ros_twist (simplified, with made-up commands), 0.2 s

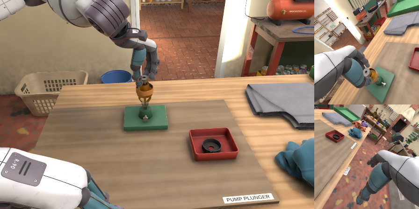R 684 -201 216, 0 0 -100, 100 0 0, 119, tips 21 -14 152, 30 130 154, 6 130 155. L 794 298 188, 0 -2 -100, -53 -85 1, 36, tips 21 -30 153, 34 -86 155, 9 -86 154. Camera 812 -402 581, 3 81 -58, 100 -3 0

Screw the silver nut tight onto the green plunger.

right_twist: {linear: {x: 0.000, y: 0.001, z: 0.000}, angular: {x: 0.00, y: 0.00, z: 0.00}}
right_gripper: {position: 0.119}
right_thumb: {thumb_x: 0.000, thumb_y: 0.000, thumb_z: 0.000}
right_index: {index_x: 0.000, index_y: 0.000, index_z: 0.000}
right_middle: {middle_x: 0.000, middle_y: 0.000, middle_z: 0.000}
left_twist: {linear: {x: 0.000, y: 0.001, z: 0.000}, angular: {x: 0.00, y: 0.00, z: 2.01}}
left_gripper: {position: 0.036}
left_thumb: {thumb_x: 0.000, thumb_y: 0.000, thumb_z: 0.000}
left_index: {index_x: 0.000, index_y: 0.000, index_z: 0.000}
left_middle: {middle_x: 0.000, middle_y: 0.000, middle_z: 0.000}
